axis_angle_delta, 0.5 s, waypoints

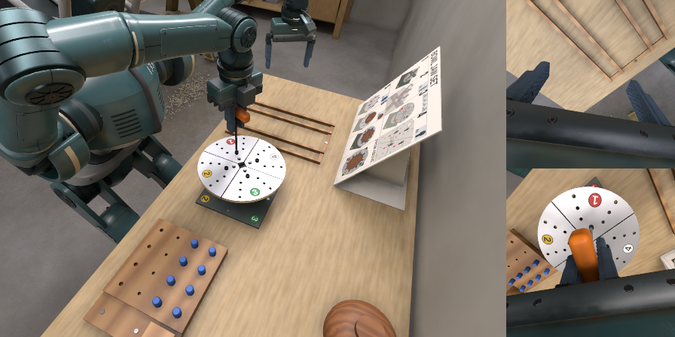R 368 27 201, 0 1 -100, 41 91 1, 17. L 380 349 203, 0 1 -100, -84 -54 -1, 106. Base. Camera 592 -429 617, -24 62 -75, 91 40 5

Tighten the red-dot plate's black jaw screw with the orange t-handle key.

right position: 0.1 -0.2 -0.1; rotation: 0.00 -0.01 1.00 62.6; gripper: 0.0
left position: 0.0 0.0 0.0
